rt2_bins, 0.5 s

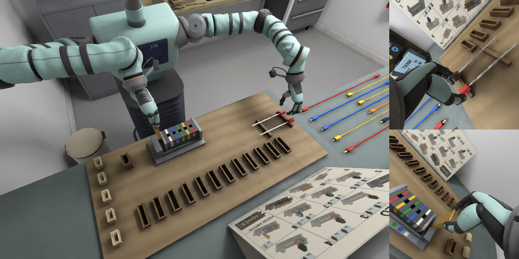R 478 -93 184, 0 1 -100, 100 0 0, 16, tips 13 20 104, 13 59 105, 5 38 53. L 556 424 67, -13 -4 -99, -99 0 13, 35, tips 13 -15 104, 18 -63 105, 4 -63 105. Camera 864 -145 646, -53 26 -81, 45 89 -1

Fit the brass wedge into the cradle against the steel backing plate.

0 129 130 113 126 127 124 253 128 128 128 128 128 128 128 128 128 128 128 128 128 128 128 144 128 128 128 128 128 128 128 128 128
